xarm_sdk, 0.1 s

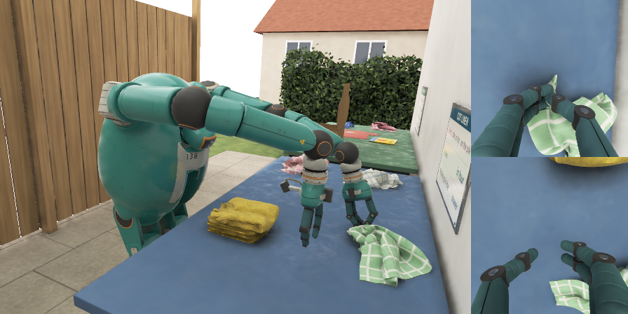R 589 -169 898, 1 1 -100, 0 100 1, 35, tips 0 -27 145, 12 25 147, -12 26 147. L 708 86 844, 37 -5 -93, 89 -27 37, 0, tips 0 0 145, 12 -2 146, -12 -6 147. Base. Camera 740 -909 1290, -43 87 -26, 89 45 4
right.set_servo_cartesian([588.7, -169.1, 897.8, 179.7, 0.3, -179.8])
right.set_gripper_position(236)
right.move_thumb(0.0, -26.5, 145.4)
right.move_index(11.5, 25.3, 146.8)
right.move_middle(-11.5, 25.8, 147.0)
left.set_servo_cartesian([707.9, 85.7, 843.6, 158.4, -3.0, 74.6])
left.set_gripper_position(0)
left.move_thumb(0.0, 0.1, 144.7)
left.move_index(11.5, -2.3, 145.8)
left.move_middle(-11.5, -5.5, 147.1)
base.move(0.0, 0.0, 0.0)

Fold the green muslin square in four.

right.set_gripper_position(234)
right.move_thumb(0.0, -25.9, 145.4)
right.move_index(11.5, 25.1, 146.8)
right.move_middle(-11.5, 26.3, 147.3)
left.set_servo_cartesian([705.8, 86.1, 845.6, 158.9, -2.9, 74.6])
left.move_thumb(0.0, -22.7, 129.6)
left.move_index(11.5, 15.1, 136.1)
left.move_middle(-11.5, 15.4, 136.1)
base.move(-0.1, 0.0, 0.0)
